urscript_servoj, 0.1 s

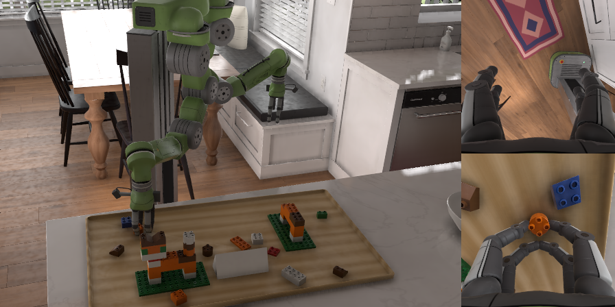R joints 99 -35 68 75 128 137 -72, 28 -518 25, 0 1 -100, -18 98 1, 24, tips 19 -18 146, 18 22 146, -18 6 141, -18 -4 141. L joints 40 -39 71 82 65 -153 114, 316 396 73, 0 0 -100, 0 -100 0, 126, tips 18 74 147, 18 -74 147, -18 -74 147, -18 74 147. Torso joints 811. Base. Camera 530 -1779 982, -17 87 -46, 98 20 3
servoj([1.7328, -0.6137, 1.1782, 1.3038, 2.2360, 2.3929, -1.2513]) # right
rq_move(206) # right
set_thumb([0.019, -0.018, 0.146]) # right
set_index([0.018, 0.022, 0.146]) # right
set_middle([-0.018, 0.006, 0.141]) # right
set_ring([-0.018, -0.004, 0.141]) # right
servoj([0.7026, -0.6733, 1.2450, 1.4325, 1.1287, -2.6770, 1.9967]) # left
rq_move(0) # left
set_thumb([0.018, 0.074, 0.147]) # left
set_index([0.018, -0.074, 0.147]) # left
set_middle([-0.018, -0.074, 0.147]) # left
set_ring([-0.018, 0.074, 0.147]) # left
set_torso([0.811])
set_base([0.000, 0.000, 0.0000])

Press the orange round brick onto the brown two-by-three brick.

servoj([1.7352, -0.6172, 1.1846, 1.3038, 2.2322, 2.3984, -1.2574]) # right
rq_move(236) # right
set_thumb([0.019, 0.017, 0.125]) # right
set_index([0.018, -0.028, 0.113]) # right
set_middle([-0.018, -0.027, 0.117]) # right
set_ring([-0.018, 0.028, 0.117]) # right
